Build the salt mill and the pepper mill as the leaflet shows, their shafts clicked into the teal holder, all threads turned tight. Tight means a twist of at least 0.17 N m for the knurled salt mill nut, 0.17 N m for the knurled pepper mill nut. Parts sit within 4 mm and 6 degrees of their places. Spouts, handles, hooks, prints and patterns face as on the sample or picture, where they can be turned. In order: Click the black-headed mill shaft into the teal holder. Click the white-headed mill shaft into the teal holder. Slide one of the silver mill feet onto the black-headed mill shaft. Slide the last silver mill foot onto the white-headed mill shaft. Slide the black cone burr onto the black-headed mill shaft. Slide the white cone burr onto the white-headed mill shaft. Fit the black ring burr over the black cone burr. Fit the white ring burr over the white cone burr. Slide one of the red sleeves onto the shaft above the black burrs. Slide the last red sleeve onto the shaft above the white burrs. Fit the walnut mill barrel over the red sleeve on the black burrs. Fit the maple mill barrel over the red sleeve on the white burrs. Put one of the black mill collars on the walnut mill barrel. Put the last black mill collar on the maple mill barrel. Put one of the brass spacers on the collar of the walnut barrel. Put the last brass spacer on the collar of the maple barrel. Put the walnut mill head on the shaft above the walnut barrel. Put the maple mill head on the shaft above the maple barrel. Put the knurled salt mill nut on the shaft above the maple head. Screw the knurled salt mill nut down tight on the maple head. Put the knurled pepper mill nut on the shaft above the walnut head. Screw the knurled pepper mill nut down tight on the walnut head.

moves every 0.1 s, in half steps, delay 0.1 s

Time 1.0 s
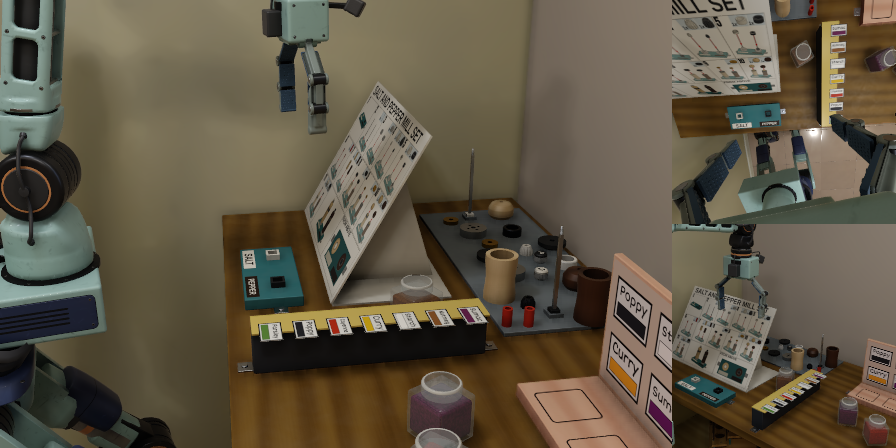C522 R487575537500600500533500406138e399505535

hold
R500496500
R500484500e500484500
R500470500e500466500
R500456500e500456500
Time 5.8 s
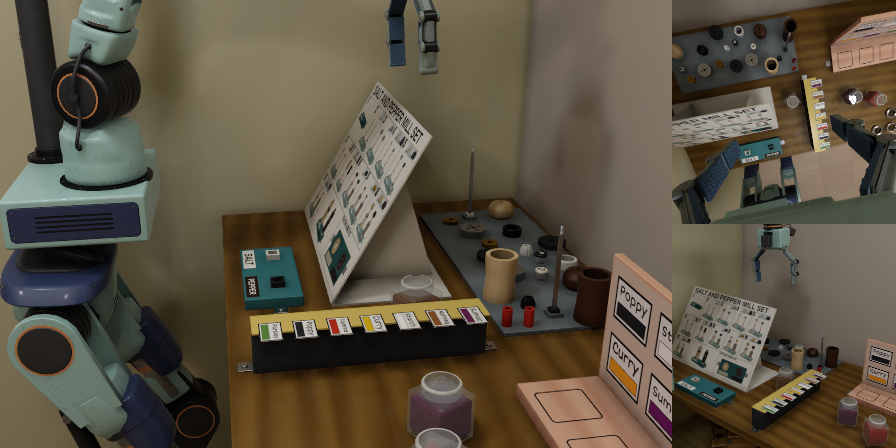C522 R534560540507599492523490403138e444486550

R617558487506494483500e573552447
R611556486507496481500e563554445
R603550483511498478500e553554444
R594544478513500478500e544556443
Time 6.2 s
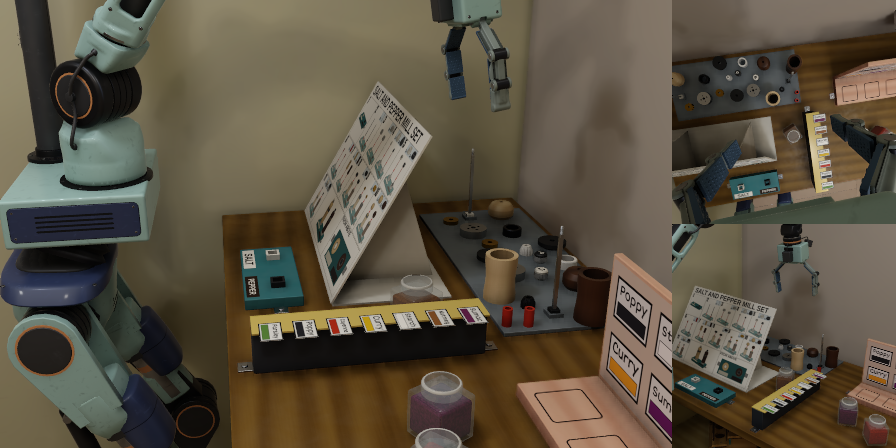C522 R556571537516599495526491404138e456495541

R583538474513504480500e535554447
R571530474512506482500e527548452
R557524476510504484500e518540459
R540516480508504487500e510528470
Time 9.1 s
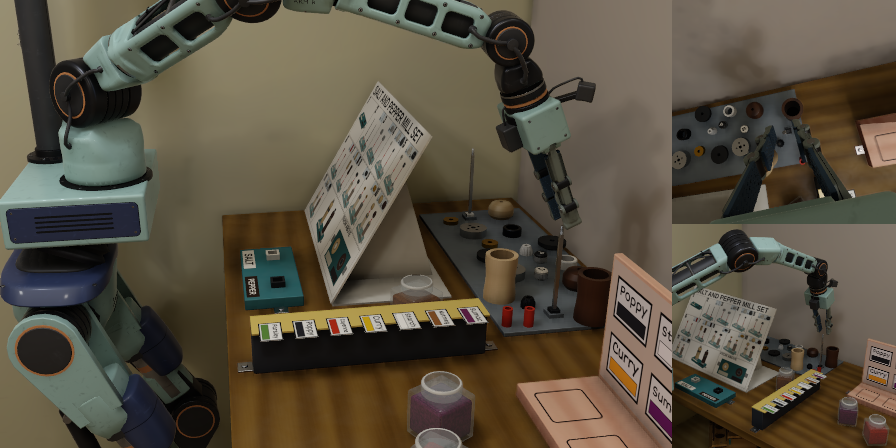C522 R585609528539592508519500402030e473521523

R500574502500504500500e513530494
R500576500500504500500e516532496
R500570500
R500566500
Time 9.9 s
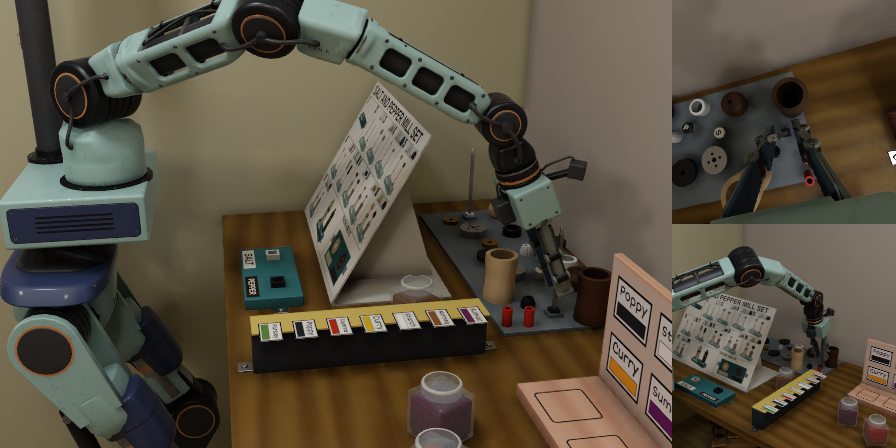C522 R585637529539592506515500401030e478533522

hold
R500500500500500500470
hold
hold
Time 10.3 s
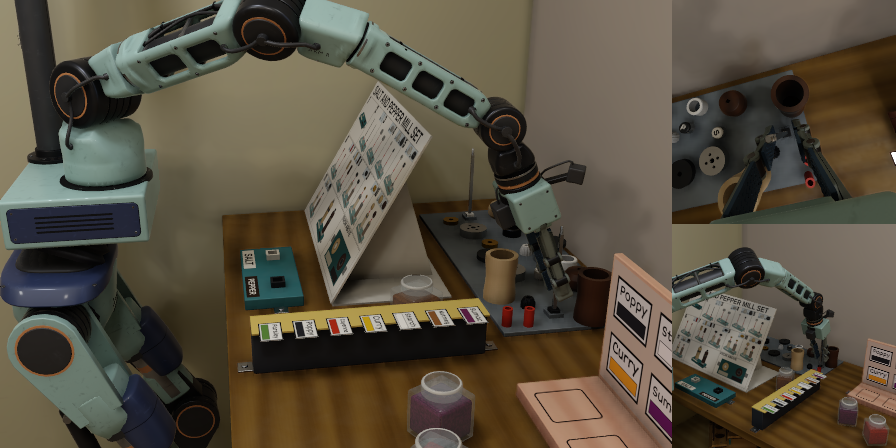C522 R585638529539592506515500401028e479534522

hold
hold
hold
hold
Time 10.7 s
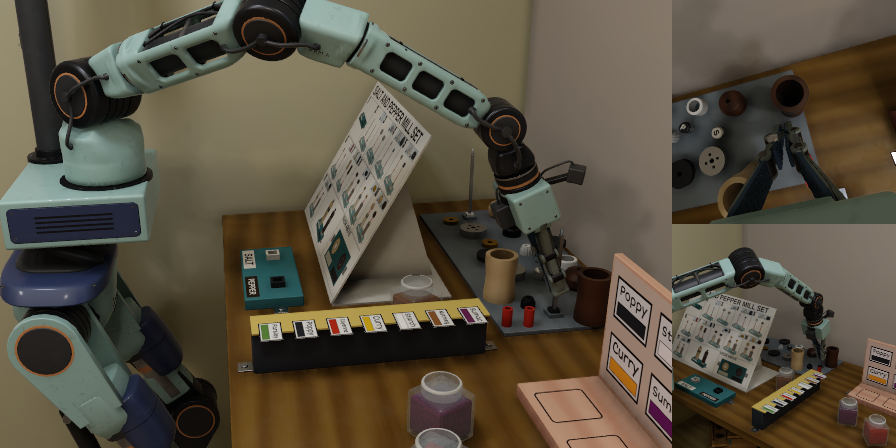C522 R585638529539592506515500401005e479534522

hold
R500476500
R498448500
R498422500
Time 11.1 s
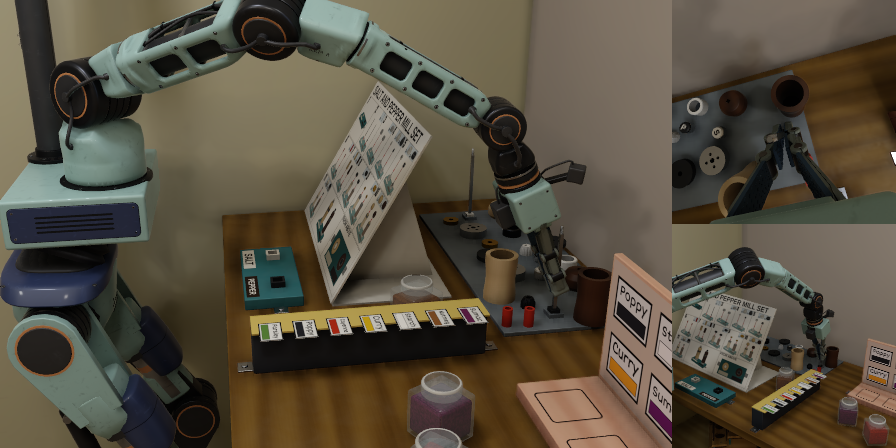C522 R585636529539592506515500401005e478533522

R498414500
R500424500
R500442500
R500466502
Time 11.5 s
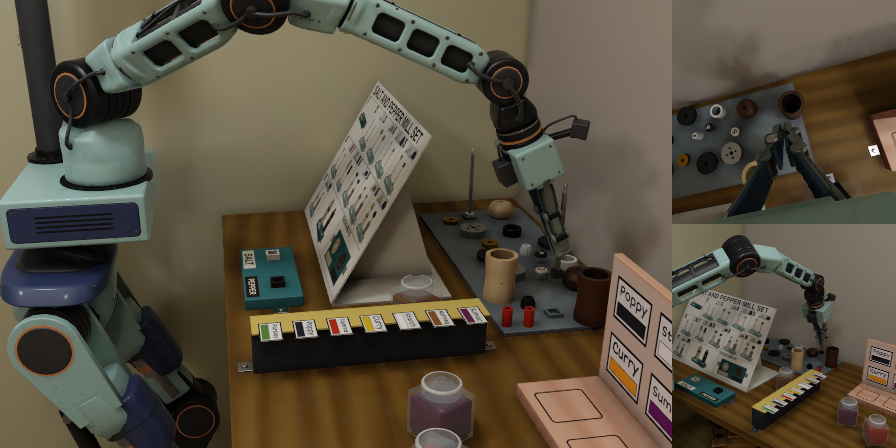C522 R585619528539592506515500401005e474524523

hold
R500500500
hold
hold
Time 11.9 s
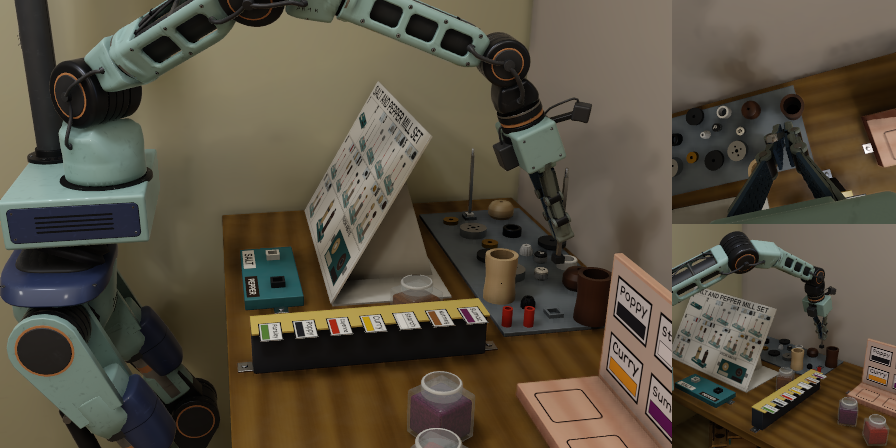C522 R585615529539592506515500401005e474523523

hold
R492476503500496500500
R484448504500490500500e478476489
R469422509498482500500e465462483
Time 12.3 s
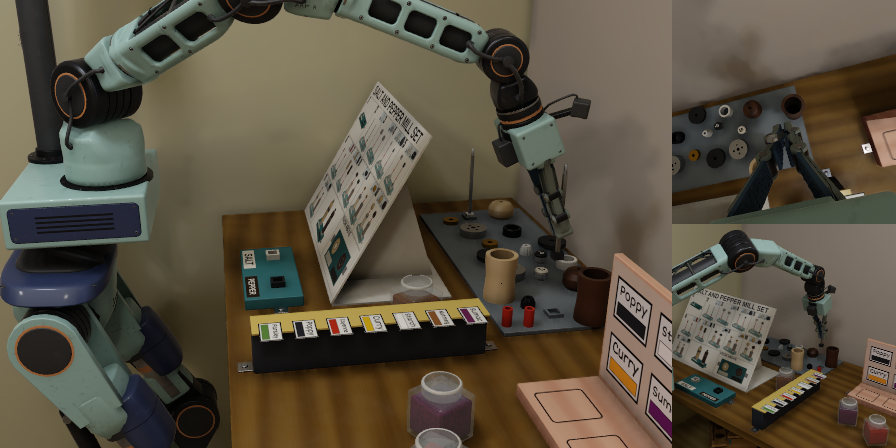C522 R583610529539592507519500402005e471520522

R458412514500478500500
R448404518500474500500
R442404518500472502500
R440406519500470502500
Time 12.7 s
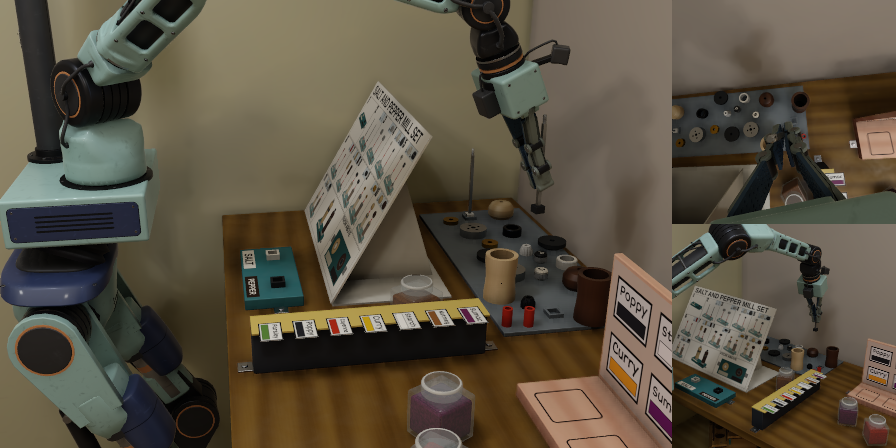C522 R574592532538592513534499406005e463511520

R438410519500470502500
R434414520500468502500
R428418518500468502500
R418426520500466502500e438468489
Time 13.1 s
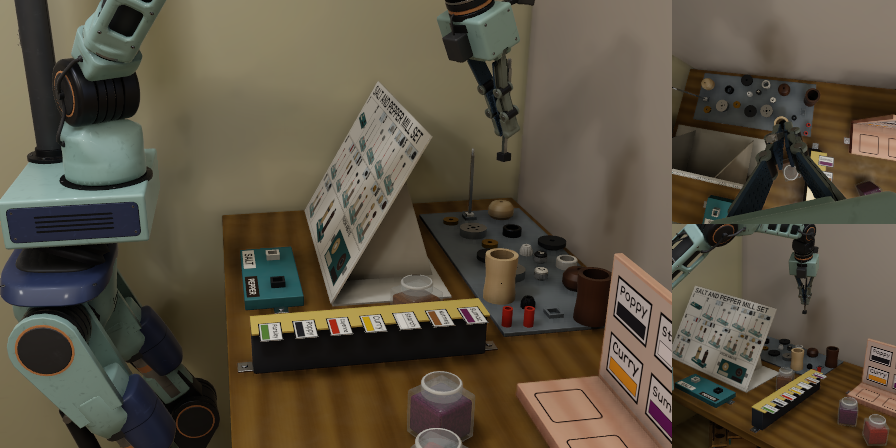C522 R561573536534592520554498416005e451501518

R410440519502466502500
R401468514503466504500
R393496513501464504500
R395526515500464502500
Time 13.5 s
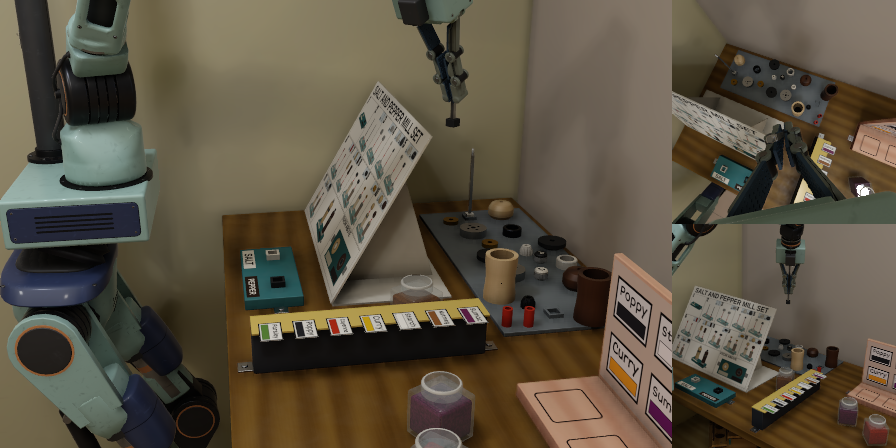C522 R538563540527592529575499434005e431492517

R401548514500464502500
R405564514501464504500e449504471
R411570515501464504500e459512466
R415572514502466502500
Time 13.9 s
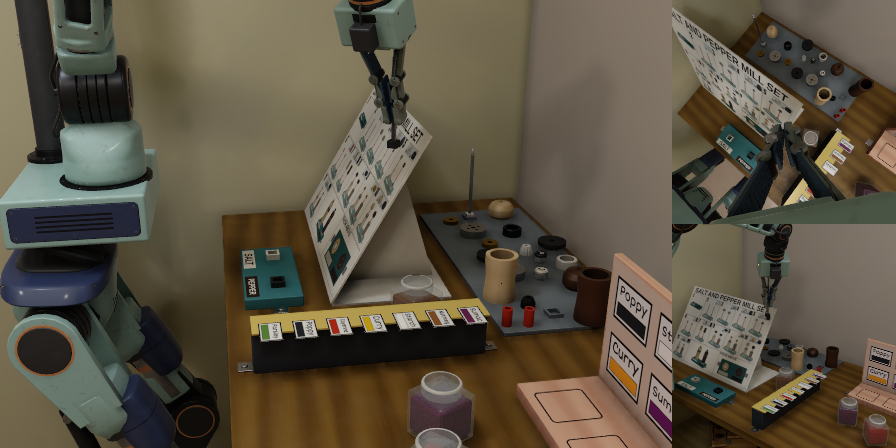C522 R519573543519592534588499453005e421491514

R417576514500466502500
R419576514500468502500
R421578513500468502500
R421580513500468502500
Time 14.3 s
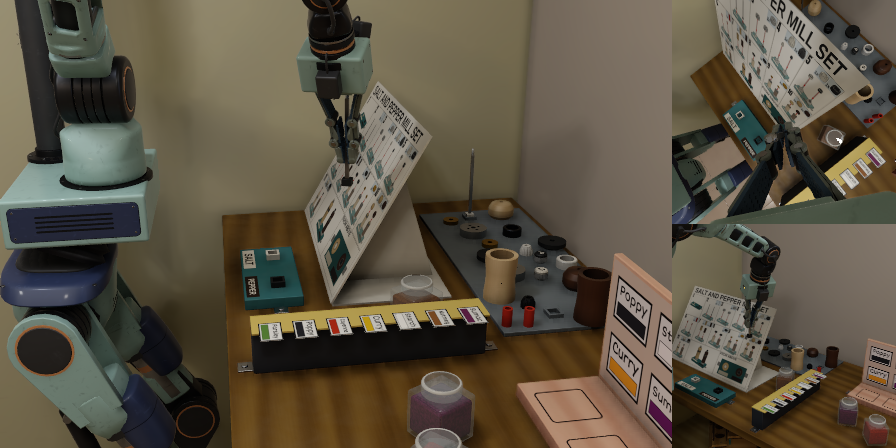C522 R502590546510592538597499476005e414494507

R423580513500470502500
R425582513500472500500
R427582512500472500500
R431586512498474500500
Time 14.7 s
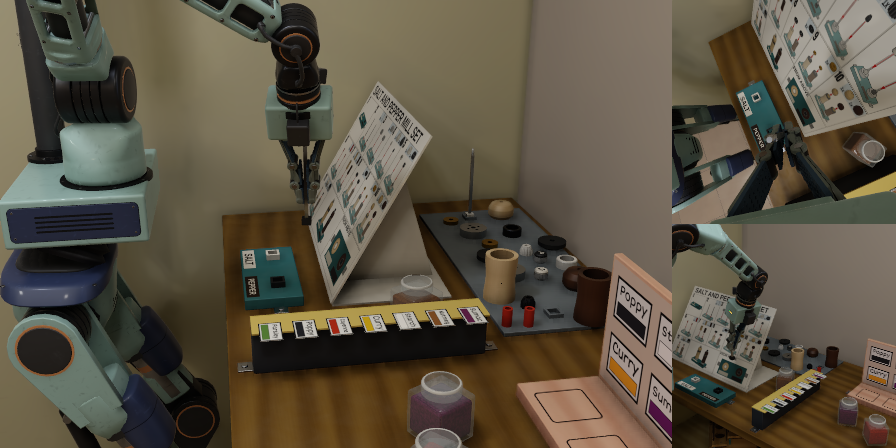C522 R485607549502592539600499498005e411499501

R441586511498476500500
R462574505498484500500
R482560501500490502500
R494534499
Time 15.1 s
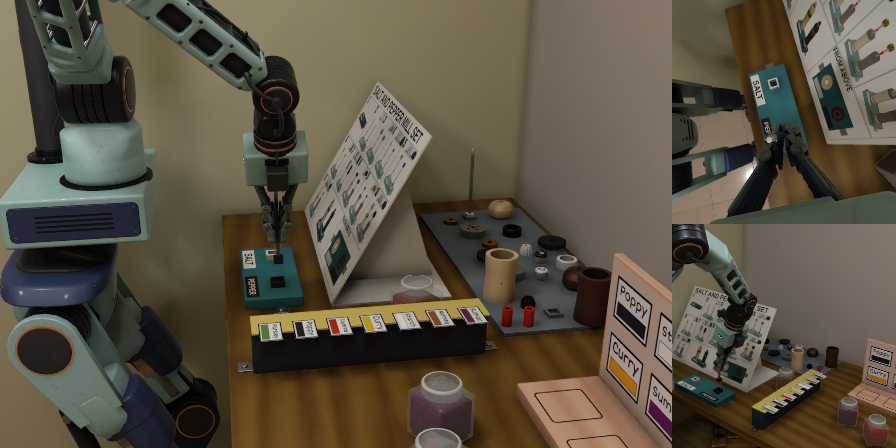C522 R475625551495592539599499513005e414505495

hold
R500498500498500498500
hold
R500500500
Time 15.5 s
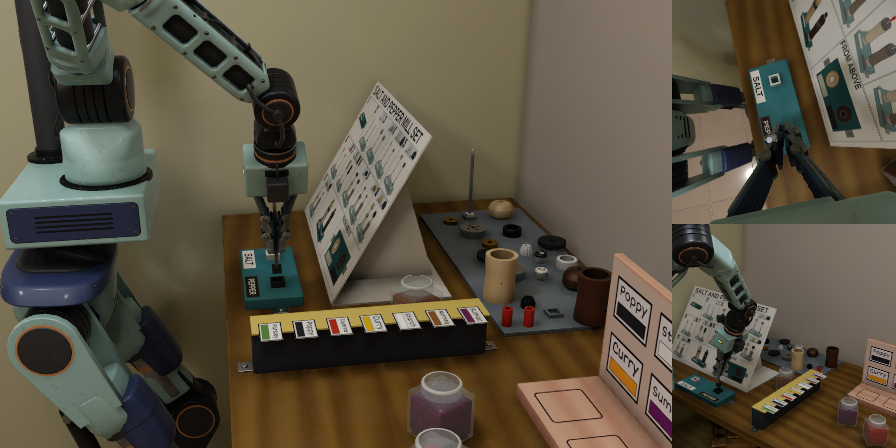C522 R474627551495592538599499515005e417506494

hold
R501502504502500500500
R501506506
R501512504502500500500
R500518502
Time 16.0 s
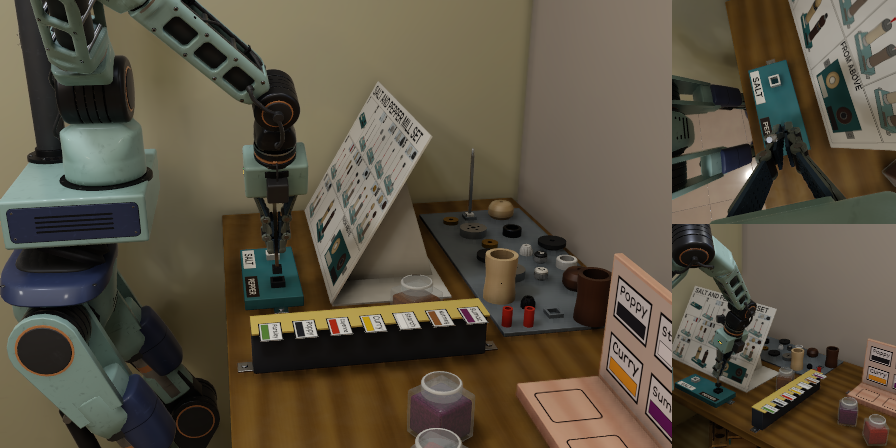C522 R474628552495592539599499515005e418507494

R502516500
R502512500
R500512500
R500512500
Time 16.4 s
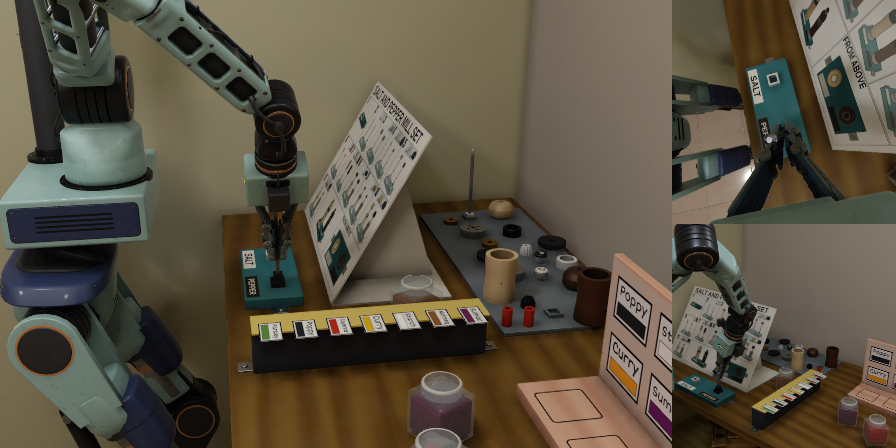C522 R474632552495592540599499515005e420509492

R500508500
hold
hold
R500506500
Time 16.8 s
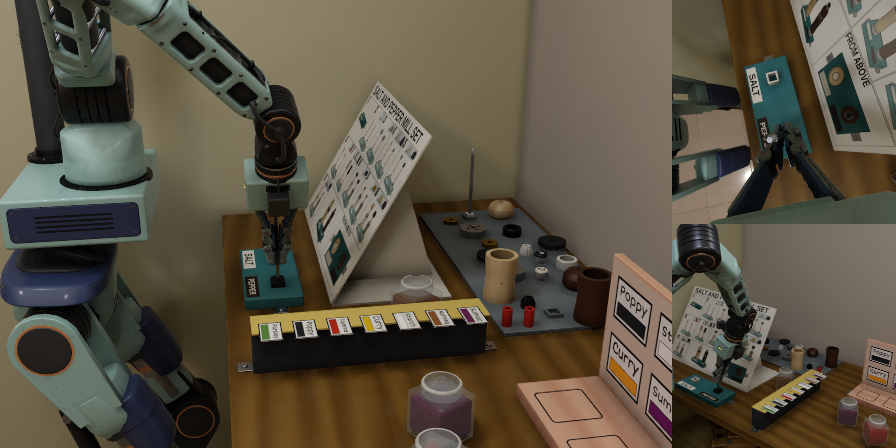C522 R474633552495592540599499515005e421510492

R500510500
R500512500
R502516500
R502520500
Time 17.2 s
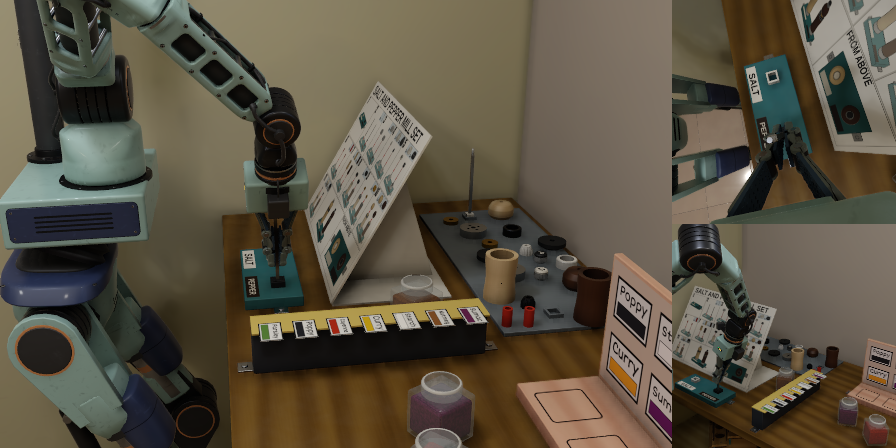C522 R474634552495592540599499515005e422510492

R502524500
R502522500
hold
hold
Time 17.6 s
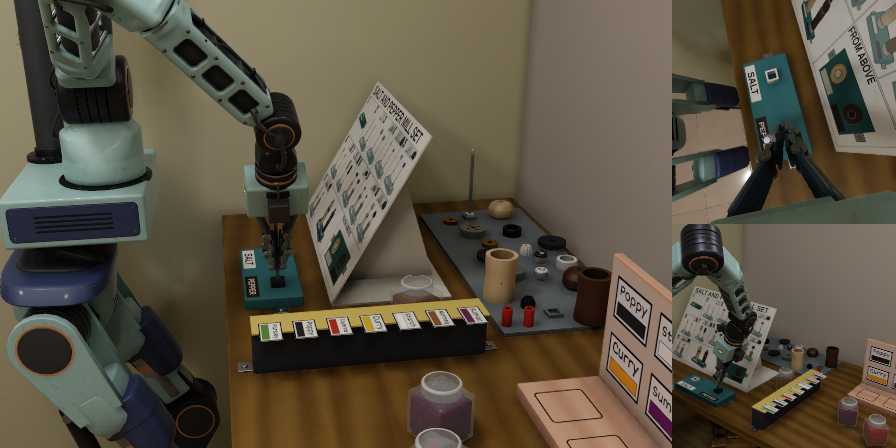C522 R474636552495592540599499515005e423511491

hold
R502506500
R502502500
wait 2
R502500500
R502498500
hold
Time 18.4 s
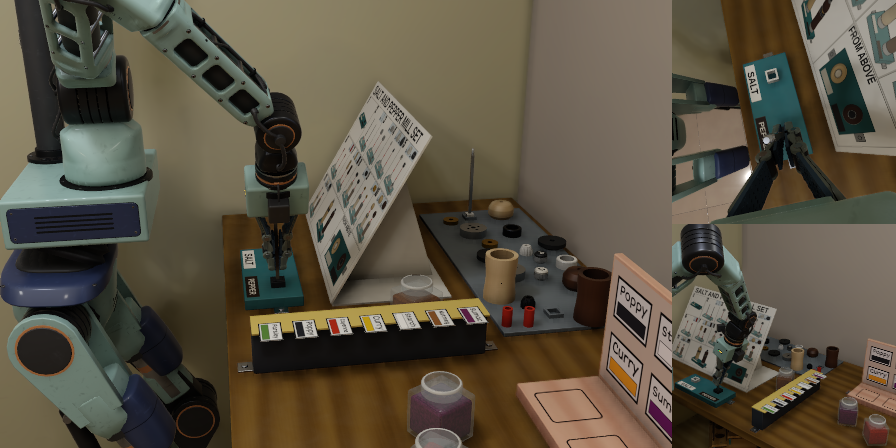C522 R474636552495592540599499515005e423511492

hold
R502498500500500500522
hold
R500498500
hold
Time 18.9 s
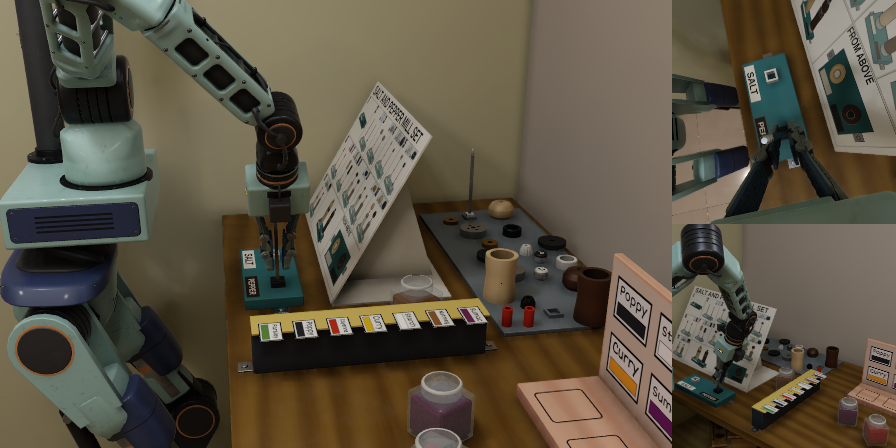C522 R475635552495592540599499515021e423511492

hold
R500500500
R500486500
R500462500
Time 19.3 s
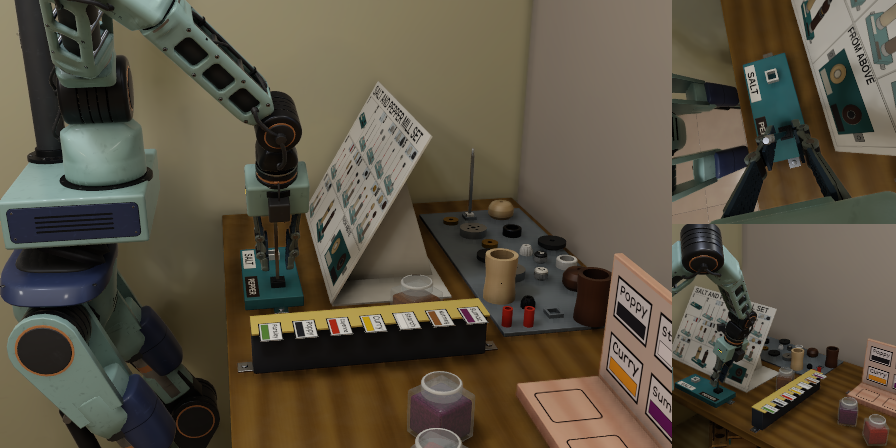C522 R474635552495592540599499515028e423511492

R498434500
R498408502e440464521
R498394502500502500503e433464526
R498390502500504502500
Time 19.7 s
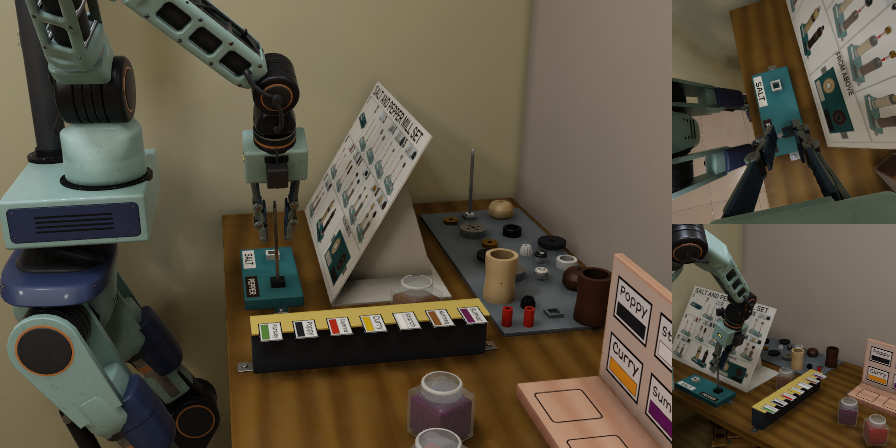C522 R474619552495592539599499514028e414505495

R512396512502510502500
R537410533502518500500
R558426552500524500500
R572436564500528502500
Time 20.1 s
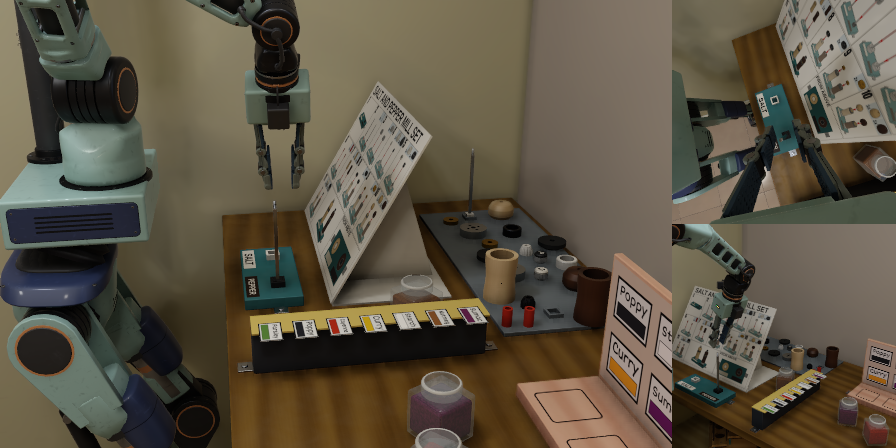C522 R481596558501592539600499502031e405494506

R574446566500530500500
R578448568500534500500
R579450570500536500500
R578452568500536498500
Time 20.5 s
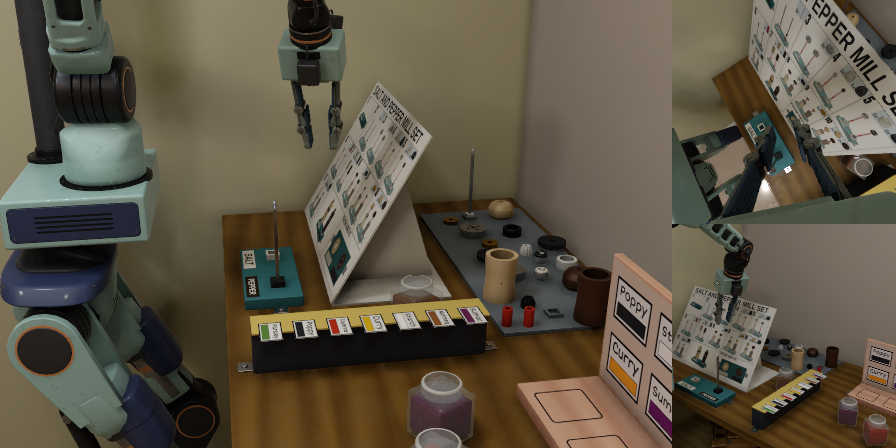C522 R495586570507593537598500481031e413488515

R578454568500536498500
R578454568500536498500
R581458569500538498500
R581462569500538498500
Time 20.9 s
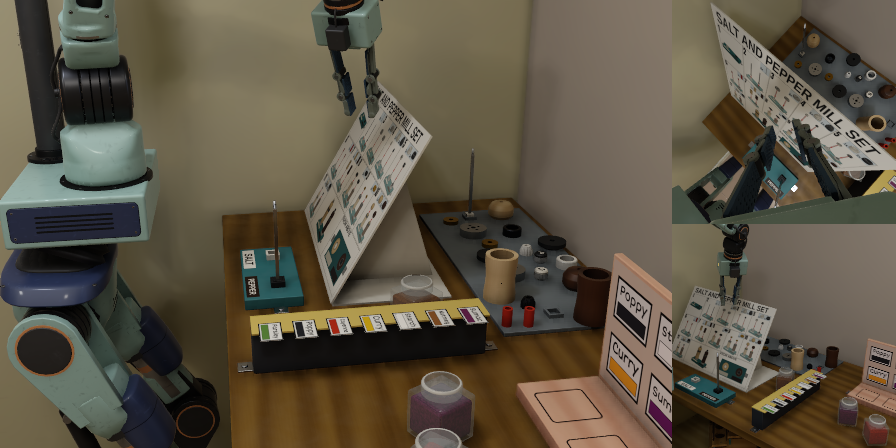C522 R512576585517593533589500455031e422483531

R581470573500538498500
R581478573500538498500
R583488575500538498500
R585500575500540498500
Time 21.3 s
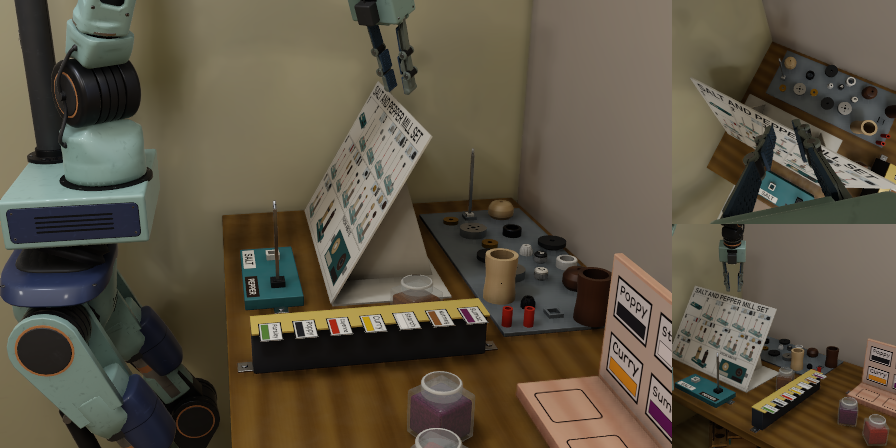C522 R530570601525593526573500432031e434483543

R583514573500538498500
R579528573500538498500
R577544572500536498500
R572556568500536500500
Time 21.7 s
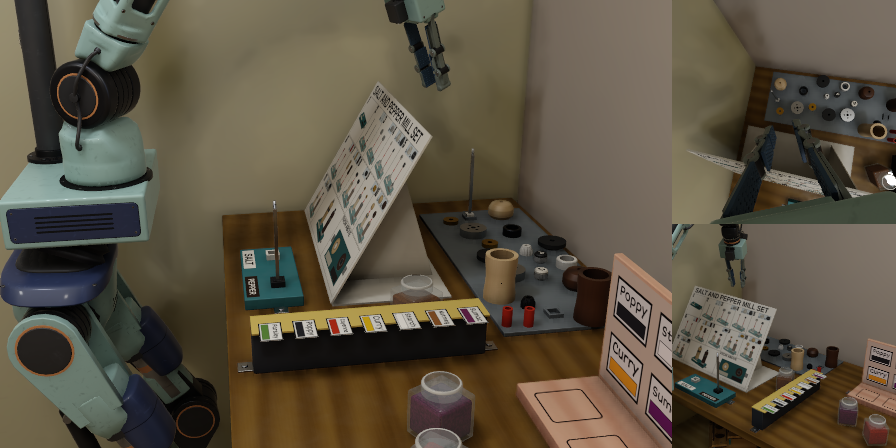C522 R549575619531594517549500413031e456493558

R568564563500534500500
R563570560500532498500
R559576556500530498500
R556584551500528500500
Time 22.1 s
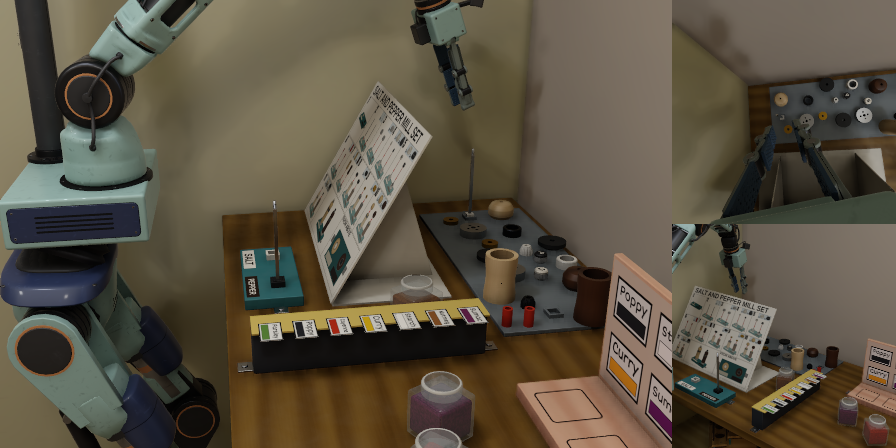C522 R561587631533594510529500404031e468503570

R542582536500522500500e543570548
R521576517500514498500
R506552501
R499526496
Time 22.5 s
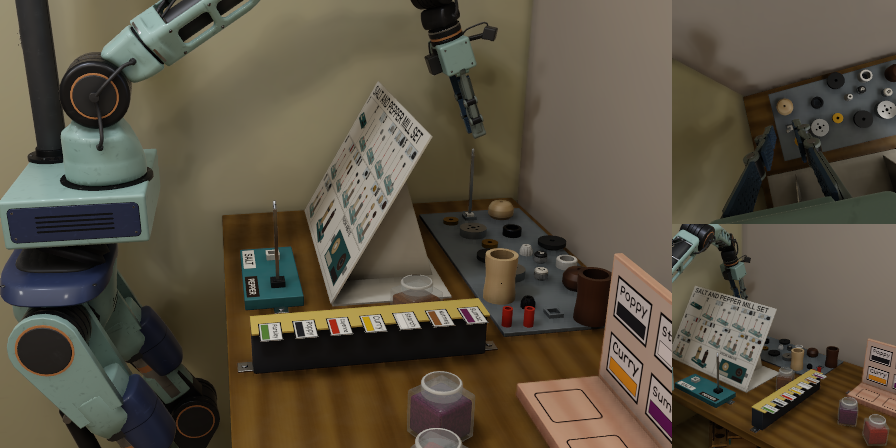C522 R568603638534594505515499401031e477517582

R499508496500500500500
hold
hold
R500532498
R500564498
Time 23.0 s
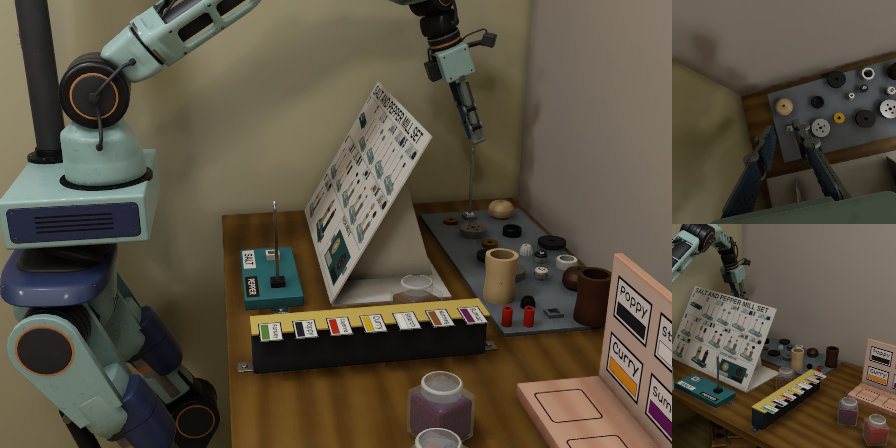C522 R568605638534594505515500401031e477517582

R500586498
R498590500
R498588500
R500584500
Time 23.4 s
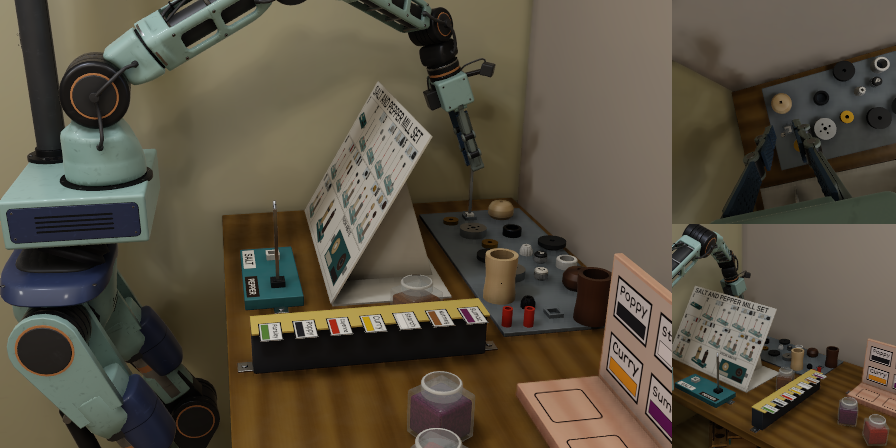C522 R568624637534594505515500401031e481525584

R502568498
R500550500
R500528500
hold
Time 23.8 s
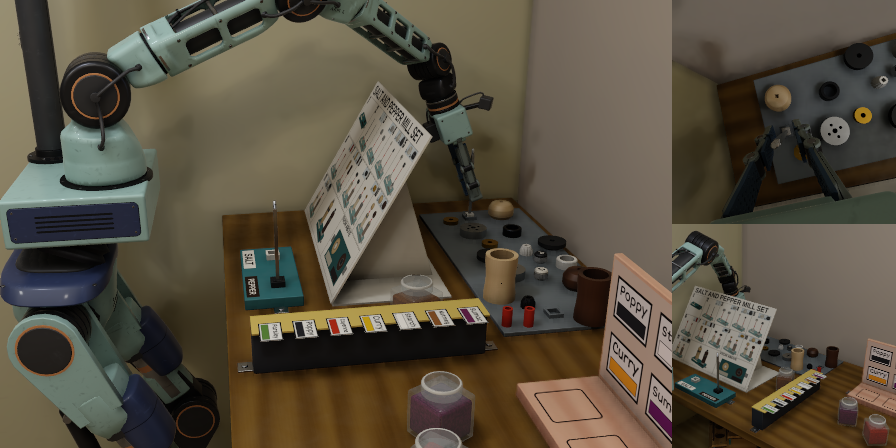C522 R568637637534594505515500401031e483530586

hold
R498498500500500500469
hold
R500500500
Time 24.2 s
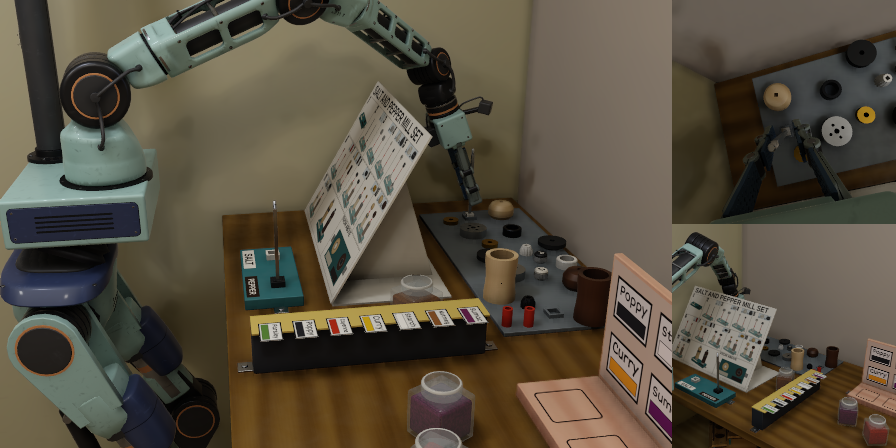C522 R568638637534594505515500401031e483530586

hold
hold
hold
hold
hold
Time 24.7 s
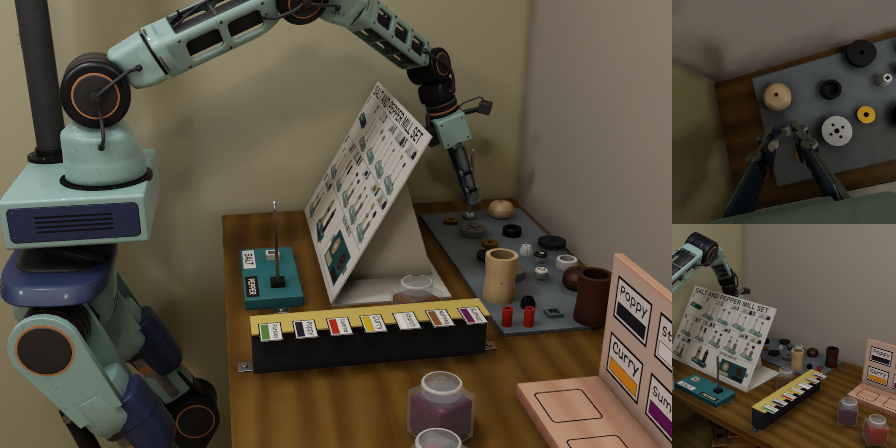C522 R568638637534594505515500401014e483530586

hold
hold
hold
hold
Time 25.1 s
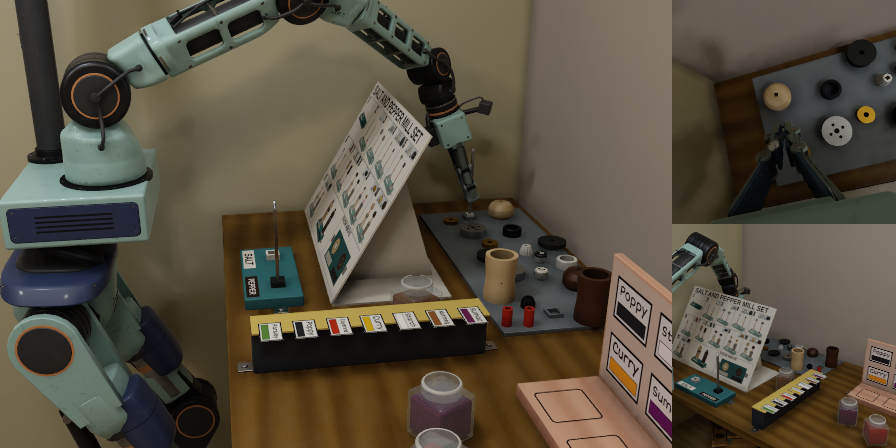C522 R568638637534594505515500401005e483530586

R500476500
R500450500e492476485
R498424500
R500414498
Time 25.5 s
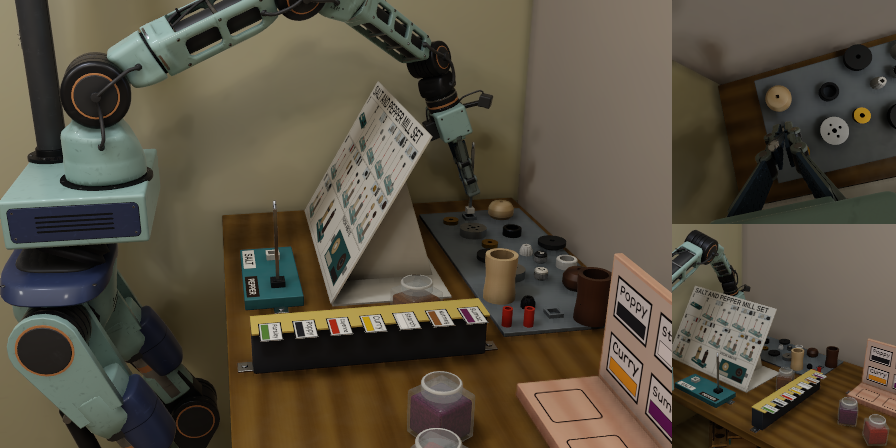C522 R568633637534594505515500401005e482528585

R500420500
R498440500
R500468500
hold
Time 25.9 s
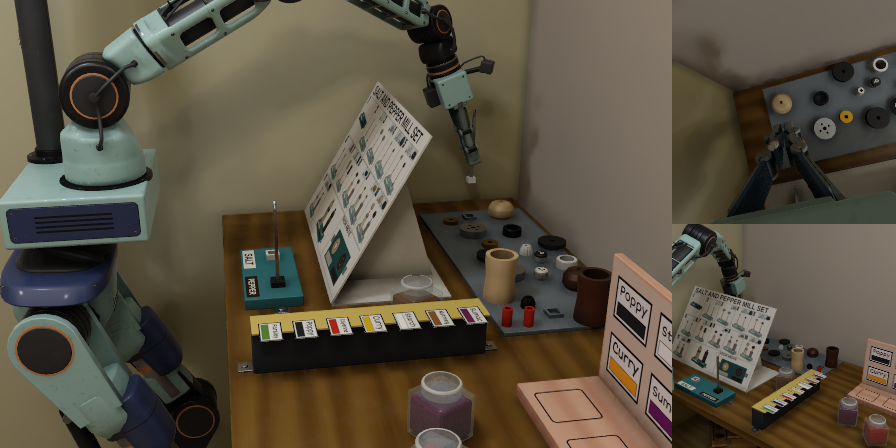C522 R568615637534594505515500401005e479520582

R500502500
hold
R500496500500498500500
R498474498500494500500
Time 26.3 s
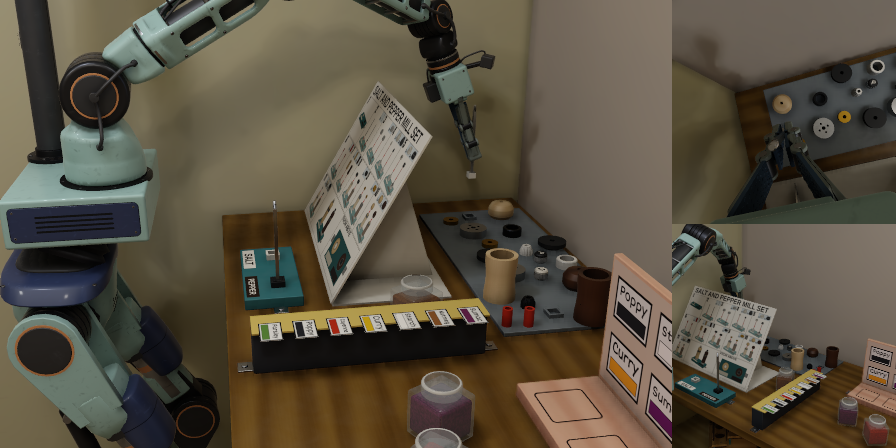C522 R568615637534594505515500401005e479520582

R495446497500490500500
R486418490500484500500
R476406485500478500500
R465398479500474500500e466444448
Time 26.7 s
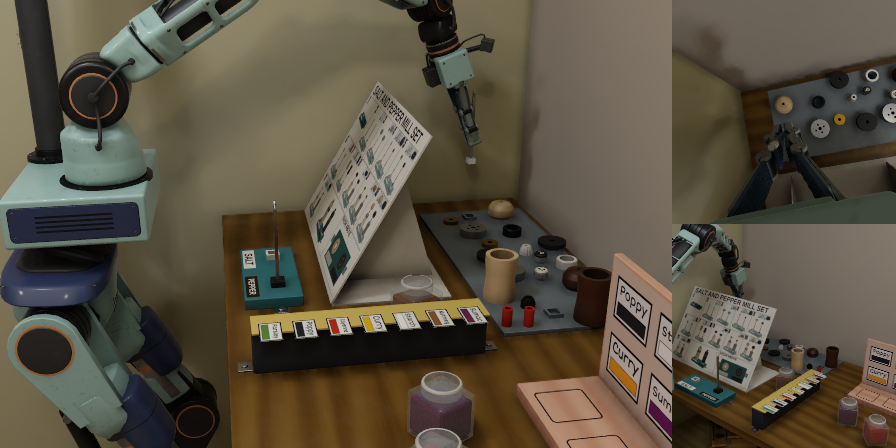C522 R567605636534594507522500402005e476515579

R456400474500472502500e463446443
R449404467498472502500e455444442
R444410462498470502500e450444445
R438418460498468502500e444446445
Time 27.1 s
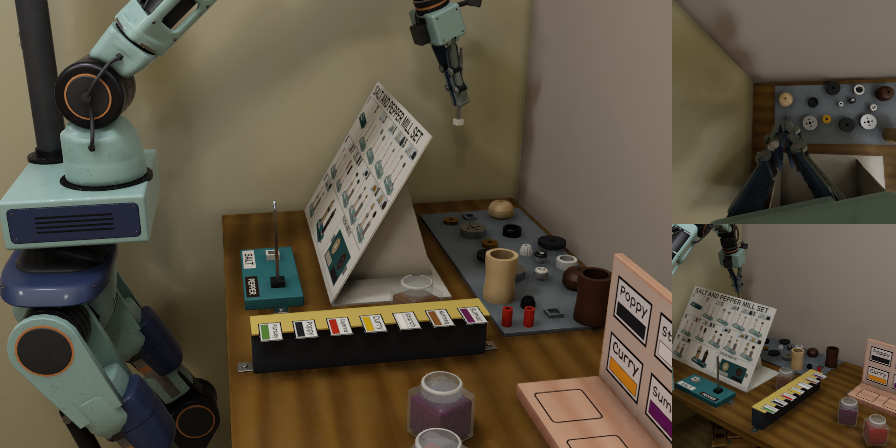C522 R558583631532594514541499409005e467502567

R432424459500468502500e438450446
R421436457500468502500e430452447
R413448454498466502500
R406472453499466504500
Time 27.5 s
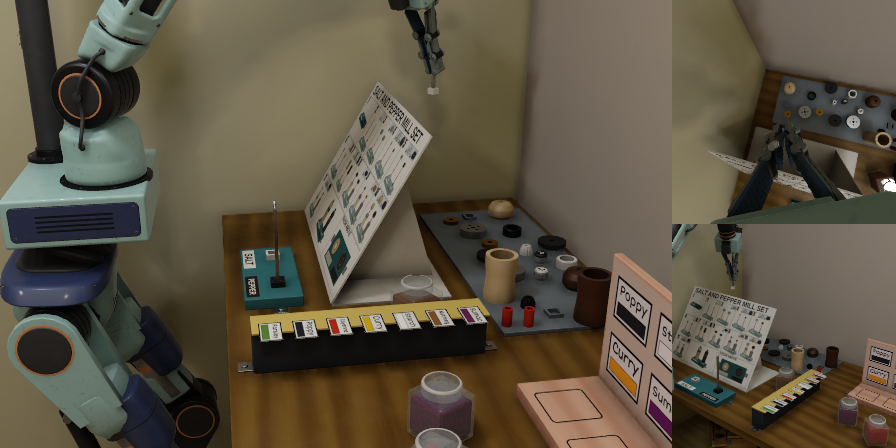C522 R543566622529594521561499421005e453490555

R402498453499466504500
R404528453500464502500
R408548453500464502500e430480476
R415560454499466504500e446488477
